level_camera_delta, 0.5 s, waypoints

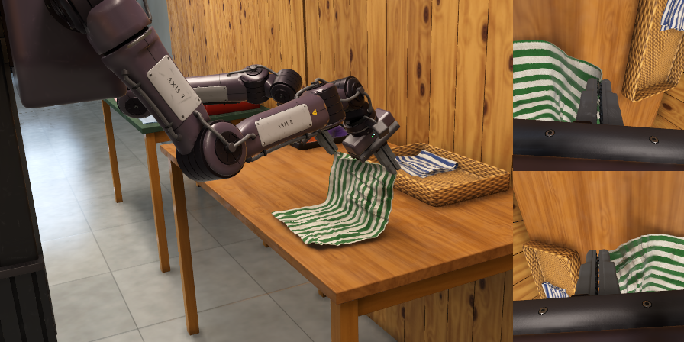R 268 412 1269, 52 82 23, -76 57 -32, 2. L 162 429 1500, 52 82 23, 75 -57 33, 3. Base. Camera 588, -2 30 95, 100 6 0

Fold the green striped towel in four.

R500500500500500500501 L500500500500500500501 B500500500
